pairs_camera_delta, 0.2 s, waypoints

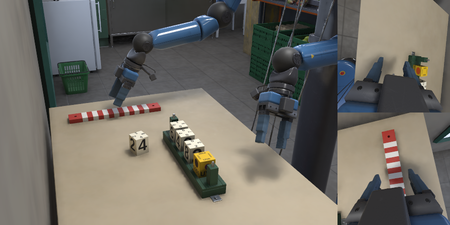R -195 -53 1331, -47 85 22, -31 -40 86, 78. L 268 76 951, -22 97 -13, -90 -26 -35, 58. Base. Camera 579, -1 -91 -42

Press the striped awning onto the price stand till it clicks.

R: position x=-4 y=+25 z=+10 | L: position x=-1 y=+0 z=+0 rotation rx=-0.1 ry=+0.0 rz=-0.3 | base forward=+0 left=+0 turn_left=+0.0
